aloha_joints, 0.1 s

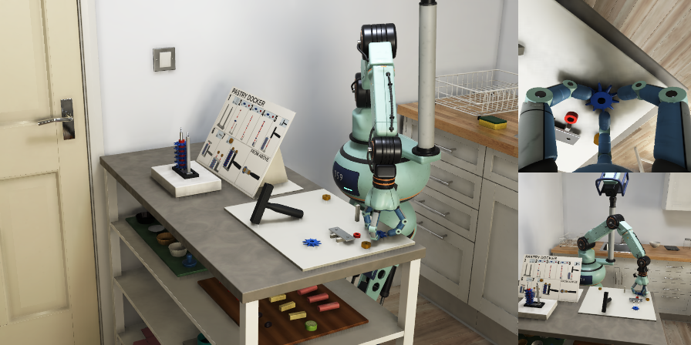R joints -56 47 92 -7 39 -31, 292 464 869, 0 0 -100, -5 100 0, 41, tips 0 -29 132, 25 14 132, -25 14 131. Torso joints 308. Base. Camera 1498 1942 1717, -46 -82 -33, -88 48 1
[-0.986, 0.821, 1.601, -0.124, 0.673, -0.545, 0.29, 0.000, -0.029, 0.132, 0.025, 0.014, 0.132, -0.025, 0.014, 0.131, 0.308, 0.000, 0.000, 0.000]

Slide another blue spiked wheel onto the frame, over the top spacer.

[-0.974, 0.777, 1.628, -0.120, 0.689, -0.560, 0.18, 0.000, -0.027, 0.132, 0.021, 0.012, 0.131, -0.021, 0.012, 0.130, 0.308, 0.000, 0.000, 0.000]
